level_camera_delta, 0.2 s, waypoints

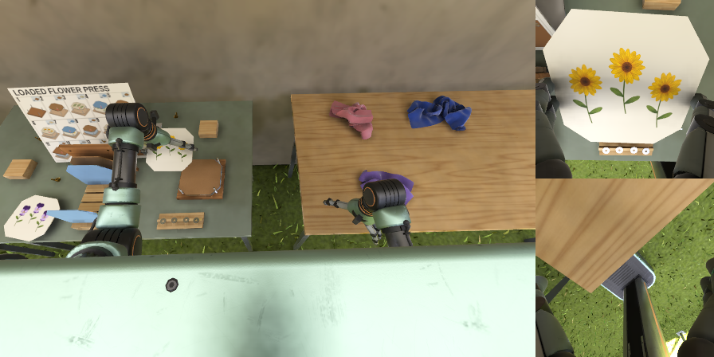R 276 708 193, 1 100 0, 77 -1 -64, 126, tips 0 -98 130, 12 96 133, -12 96 132. L -346 636 432, 0 97 25, 100 0 1, 126, tips 0 87 138, 12 -86 139, -12 -86 139. Base. Camera 803, 0 89 45, 100 0 0

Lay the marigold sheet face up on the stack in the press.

R500500499i500501499m500501499 L531526533501500500500t500488506i500509504m500508504 B500500500
